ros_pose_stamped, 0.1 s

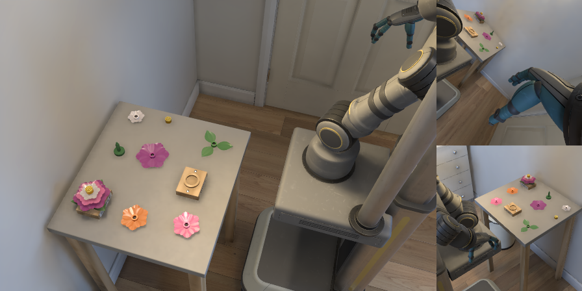R -27 -273 337, 0 0 -100, 100 2 0, 81, tips 13 -7 104, 18 85 105, 3 86 105. Base. Camera 164 755 1131, 17 -57 -81, -96 -29 0
pose: {position: {x: -0.0265, y: -0.2726, z: 0.3373}, orientation: {x: 0.701, y: 0.713, z: 0.000, w: 0.002}}
gripper: {position: 0.0806}
thumb: {thumb_x: 0.0127, thumb_y: -0.0074, thumb_z: 0.1042}
index: {index_x: 0.0178, index_y: 0.0853, index_z: 0.1054}
middle: {middle_x: 0.0034, middle_y: 0.0864, middle_z: 0.1053}
base: {forward: 0.0000, left: 0.0000, turn_left: 0.000}

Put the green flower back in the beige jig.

pose: {position: {x: 0.0202, y: -0.2508, z: 0.3210}, orientation: {x: 0.682, y: 0.731, z: 0.000, w: 0.002}}
gripper: {position: 0.0593}
thumb: {thumb_x: 0.0127, thumb_y: 0.0046, thumb_z: 0.1042}
index: {index_x: 0.0178, index_y: 0.0733, index_z: 0.1054}
middle: {middle_x: 0.0034, middle_y: 0.0744, middle_z: 0.1053}
base: {forward: 0.0001, left: -0.0001, turn_left: 0.000}
